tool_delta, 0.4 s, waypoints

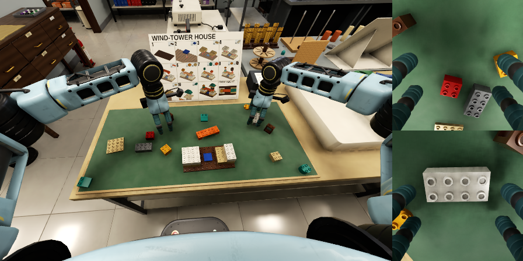R 261 489 439, 0 100 0, -29 0 -96, 79, tips 18 -47 131, 19 48 131, -19 48 131, -19 -47 131. L -128 431 356, 0 100 0, 37 0 -93, 74, tips 18 45 131, 19 -45 131, -19 -45 131, -19 45 131. Base. Head -4 54. Camera 531, 0 81 59, 100 0 0

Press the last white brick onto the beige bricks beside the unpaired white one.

R500500512500500499486t500509500i500493500m500492500r500508500 L500500500t500500500i500500500m500500500r500499500 B500500500
